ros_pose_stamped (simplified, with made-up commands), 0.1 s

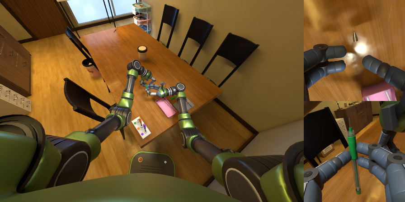R 589 83 153, 28 96 -9, 95 -29 -14, 5, tips 0 -12 145, 12 10 147, -12 10 146. L 698 91 75, 9 -8 -99, 24 -97 10, 21, tips 0 19 129, 12 -19 131, -12 -19 131. Base. Camera 105 6 741, 54 5 -84, 9 -100 0
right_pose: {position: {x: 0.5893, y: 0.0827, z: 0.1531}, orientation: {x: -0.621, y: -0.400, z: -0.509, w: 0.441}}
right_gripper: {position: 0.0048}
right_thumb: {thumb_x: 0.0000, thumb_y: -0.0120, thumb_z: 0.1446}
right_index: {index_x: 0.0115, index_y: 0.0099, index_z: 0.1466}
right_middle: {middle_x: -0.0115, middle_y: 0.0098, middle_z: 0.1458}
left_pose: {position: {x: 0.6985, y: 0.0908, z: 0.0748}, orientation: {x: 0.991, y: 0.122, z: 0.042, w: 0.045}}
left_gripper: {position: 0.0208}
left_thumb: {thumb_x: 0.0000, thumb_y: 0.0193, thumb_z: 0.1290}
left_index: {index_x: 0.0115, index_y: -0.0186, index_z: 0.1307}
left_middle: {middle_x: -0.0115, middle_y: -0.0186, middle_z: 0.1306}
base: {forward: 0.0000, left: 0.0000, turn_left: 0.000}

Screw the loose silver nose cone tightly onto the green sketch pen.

right_pose: {position: {x: 0.5893, y: 0.0826, z: 0.1531}, orientation: {x: -0.621, y: -0.400, z: -0.509, w: 0.441}}
right_gripper: {position: 0.0000}
right_thumb: {thumb_x: 0.0000, thumb_y: 0.0035, thumb_z: 0.1378}
right_index: {index_x: 0.0115, index_y: -0.0049, index_z: 0.1398}
right_middle: {middle_x: -0.0115, middle_y: -0.0019, middle_z: 0.1404}
left_pose: {position: {x: 0.7103, y: 0.0855, z: 0.0327}, orientation: {x: 0.993, y: 0.118, z: 0.003, w: 0.004}}
left_index: {index_x: 0.0115, index_y: -0.0187, index_z: 0.1306}
left_middle: {middle_x: -0.0115, middle_y: -0.0187, middle_z: 0.1306}
